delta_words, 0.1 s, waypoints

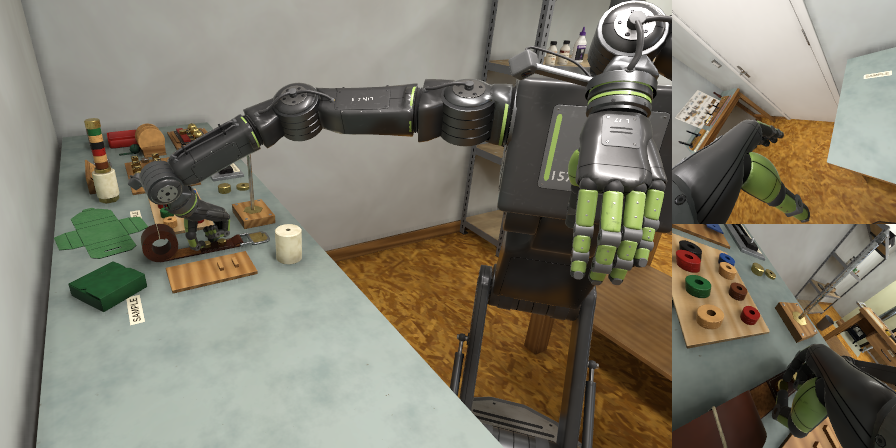R -281 532 933, 0 100 1, 52 -1 86, 5, tips 17 32 106, 18 61 108, 7 43 71, -9 41 63, -21 39 57. L 268 251 458, 0 100 0, 32 0 95, 96, tips 15 12 123, 21 -106 124, 4 -106 125, -13 -107 122, -28 -104 102. Base. Camera 1400, 0 45 89, 100 -1 0

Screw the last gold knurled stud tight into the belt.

R left 1 up 1 away 2 ccw 4 open 5t500496501i500504500m500500500r500500500l500500501 L right 0 tipaway 0 B500500500
